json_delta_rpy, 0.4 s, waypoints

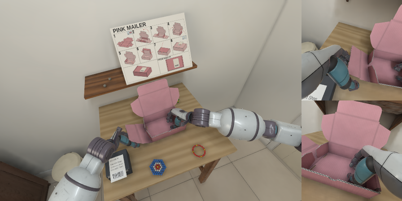R 755 -97 804, 12 36 -93, 99 -2 12, 24, tips 24 39 152, 30 84 154, 6 82 152. L 709 168 846, -3 -64 -77, -87 -36 34, 79, tips 21 -8 153, 30 -108 155, 6 -108 154. Base. Camera 293 122 1551, 68 -16 -71, -33 -94 -11

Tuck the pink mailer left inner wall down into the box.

{"right": {"position": {"x": -3.0, "y": 0.7, "z": -23.0}, "rotation": {"roll": 0.3, "pitch": -0.2, "yaw": -0.4}, "grip": 0.24, "thumb": {"thumb_x": -2.0, "thumb_y": -5.9, "thumb_z": 1.0}, "index": {"index_x": -0.1, "index_y": -0.4, "index_z": 0.0}, "middle": {"middle_x": -0.2, "middle_y": 1.6, "middle_z": 2.1}}, "left": {"position": {"x": 3.0, "y": -2.8, "z": 2.9}, "rotation": {"roll": 2.0, "pitch": -14.7, "yaw": -7.8}, "thumb": {"thumb_x": 0.0, "thumb_y": 0.1, "thumb_z": 0.0}, "index": {"index_x": 0.1, "index_y": -0.1, "index_z": 0.0}, "middle": {"middle_x": 0.0, "middle_y": -0.2, "middle_z": 0.0}}}
